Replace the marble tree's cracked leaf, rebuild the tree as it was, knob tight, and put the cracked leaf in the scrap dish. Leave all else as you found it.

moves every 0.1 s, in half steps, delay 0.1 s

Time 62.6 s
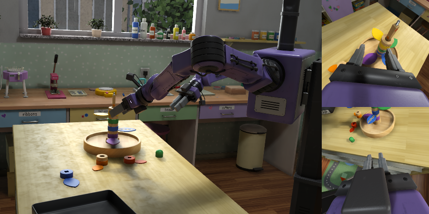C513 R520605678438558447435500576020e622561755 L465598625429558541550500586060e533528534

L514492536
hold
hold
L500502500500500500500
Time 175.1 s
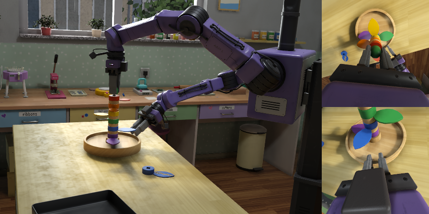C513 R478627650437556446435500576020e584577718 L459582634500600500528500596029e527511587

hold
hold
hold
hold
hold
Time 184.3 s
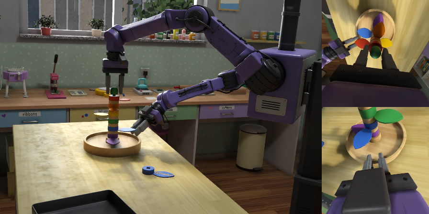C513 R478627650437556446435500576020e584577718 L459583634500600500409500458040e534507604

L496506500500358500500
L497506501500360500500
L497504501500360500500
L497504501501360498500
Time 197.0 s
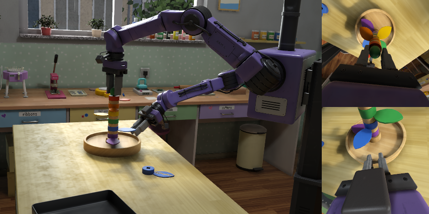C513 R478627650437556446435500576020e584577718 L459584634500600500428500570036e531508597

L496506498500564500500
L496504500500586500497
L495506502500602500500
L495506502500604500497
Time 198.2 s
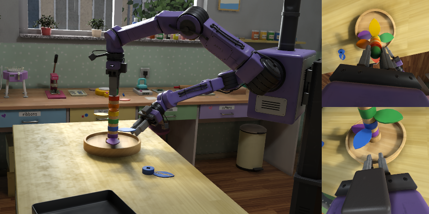C513 R478627650437556446435500576020e584577718 L459584634500600500510500600029e528510590

L497504501500512500493
L497504501500532500500
L497504501500550500493
L496504500500560500500e495504493
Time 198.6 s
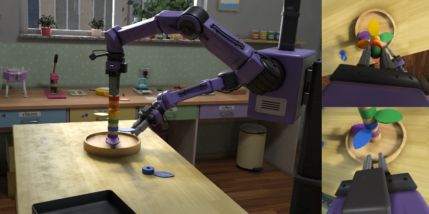C513 R478627650437556446435500576020e584577718 L459584634499600500521500598029e527511589

L496504500501552498500
L496506500500534500500
hold
hold
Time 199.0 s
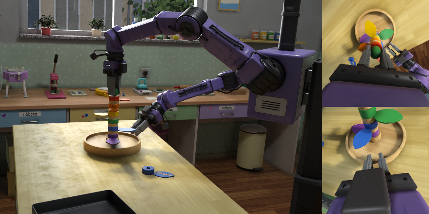C513 R478627650437556446435500576020e584577718 L459584634499600500542500591029e527511588

hold
L497506501499524497500
L497506501499544497500
L496506500498558499500
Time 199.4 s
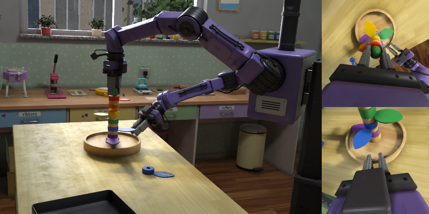C513 R478627650437556446435500576020e584577718 L459584634500600500551500586029e526512588

L496506500500558500500
L496506500500542500500
hold
hold
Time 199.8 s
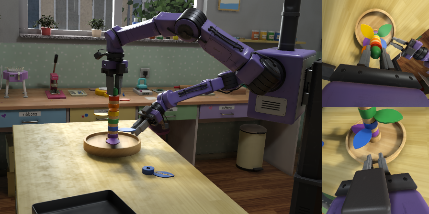C513 R478627650437556446435500576020e584577718 L459584634500600500570500571029e526513586

hold
hold
L496506500500482500510
L496506500500456500500
L496506500500418500500
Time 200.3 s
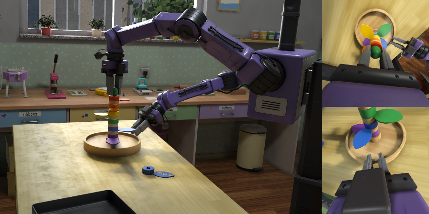C513 R478627650437556446435500576020e584577718 L459584634500600500568500574029e526512587

L496506500500392500500
L496506500500390500500
L496504503500408500500
L496504503501442498500
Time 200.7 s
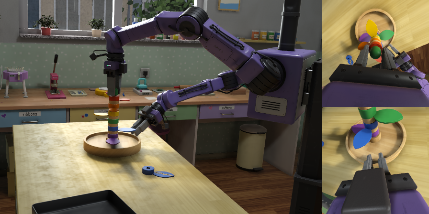C513 R478627650437556446435500576020e584577718 L459584634500600500519500598039e528510590

hold
L496504500500490500500
hold
hold
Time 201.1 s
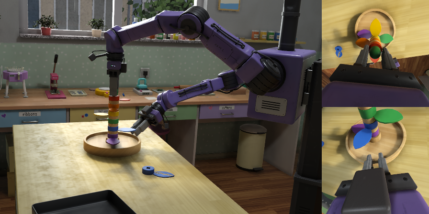C513 R478627650437556446435500576020e584577718 L459584634500600500500500600039e528510591

L497504501500500500493
hold
hold
L496506500500500500493
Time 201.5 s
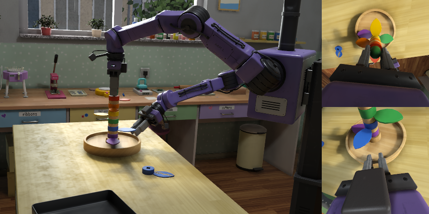C513 R478627650437556446435500576020e584577718 L459584634499600500500500600032e528510591

hold
L496506500500500500493
L496506500501504498500
L496506500501524498500
L495506502500544500500
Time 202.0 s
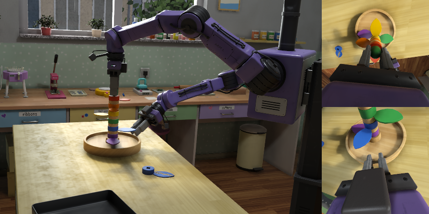C513 R478627650437556446435500576020e584577718 L459584634500600500501500600029e528510591

L495506502500562500500
L495506502500568500500
L496506500500562500500
L497506501501552498500
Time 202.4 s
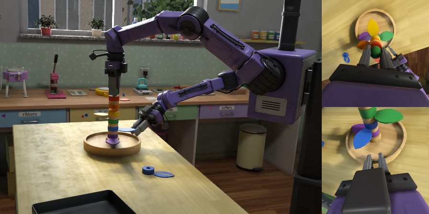C513 R478627650437556446435500576020e584577718 L459584634499600500532500595030e527511589

L497506501501536498500
hold
hold
hold
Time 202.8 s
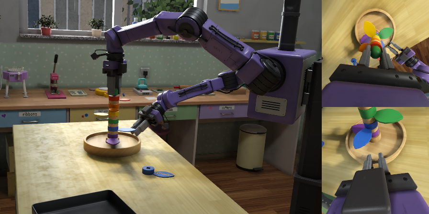C513 R478627650437556446435500576020e584577718 L459584634500600500549500587029e526512588

hold
R499508502 L496506500500502500531
R504494504504500497540 L496502500
R522474518504500497540e512474539 L496486500
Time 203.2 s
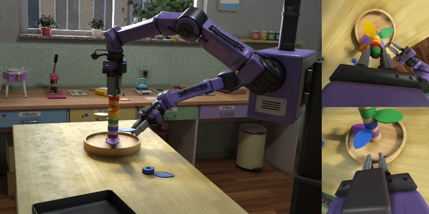C513 R479627650438557446435500576041e584576718 L459584634500600500550500587059e526512587

R545454531501500498540 L497464501
R572446549500500500534 L502446501
R593448561 L506442501500496500500
R603454566e578460605 L504458502500478500500
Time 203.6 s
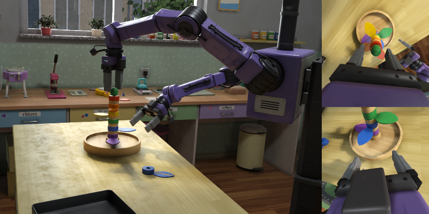C513 R488619657437557447435500576094e590570731 L459577634500600501550500587060e527510587

R605458567e586470596 L500480500498452499500
R605460567e594472589 L498498499498416499500
R603458566e599470580 L498502499498386499500
R601460566e600470569 L500502500500366500500
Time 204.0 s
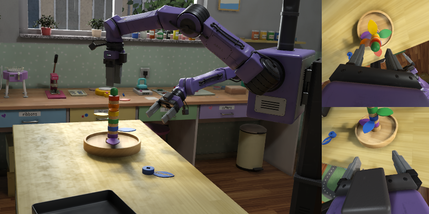C513 R504612668437557447435500576094e605565746 L458574634500600500514500599060e529508590

R597462561e600468560 L502502501500360500500
R576470549e582478542 L502502501499358502500
R555480534 L500504500500356500500
R531492518 L498502499500356500500
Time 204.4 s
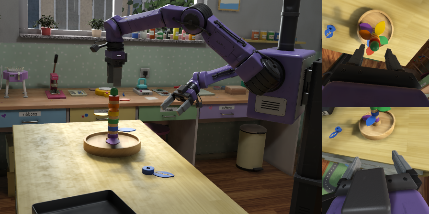C513 R518606677437557447435500576094e619561754 L459574634500600500439500579060e532506595

L498504499500356500500
L498502499500358500500
L501502498500358500500
R500502500 L501502498500356500500
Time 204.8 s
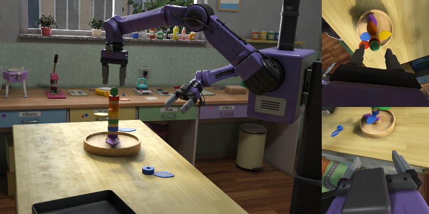C513 R520606678438557446435500576094e622561755 L458574634500600500400500510060e534506600

L503502499500356500500
L502502501498356499500e514504536
L500502500500358500500
L500502500500358500500
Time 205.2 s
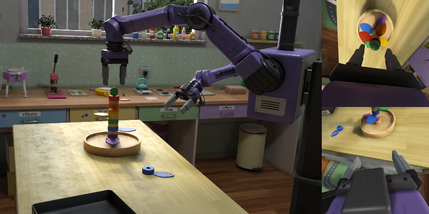C513 R520606678438557446435500576094e621561755 L459574634500600500425500434060e536506605

L500502500500358500500
L500504500500356500500
L500504500500360500500
L500502500500378500500
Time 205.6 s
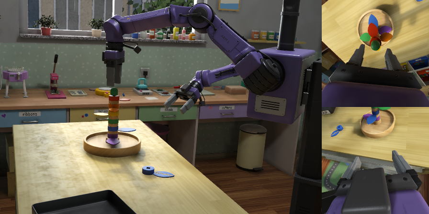C513 R520606678438557446435500576094e621561755 L459574634500600500495500400060e538507609

L500500500500404500500
L503492499502436496500
L504484496503460495500
L510478489507468490500
